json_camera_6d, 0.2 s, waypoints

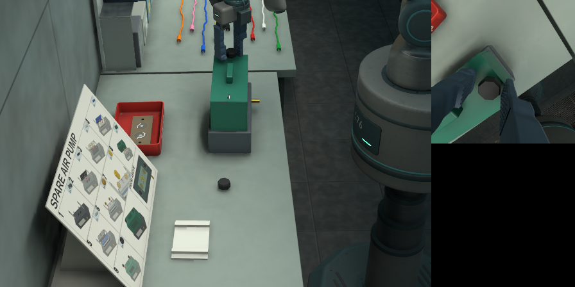R 56 -249 1933, 3 80 60, 83 -35 43, 41. Camera 1146, -2 -80 -60
{"arm": {"position": [0.056, -0.249, 1.933], "rotation": [-0.554, -0.488, 0.674, 0.832, -0.350, 0.430], "gripper": 0.041}}

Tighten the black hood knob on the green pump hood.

{"arm": {"position": [0.053, -0.250, 1.934], "rotation": [-0.728, -0.399, 0.558, 0.685, -0.458, 0.566], "gripper": 0.041}}
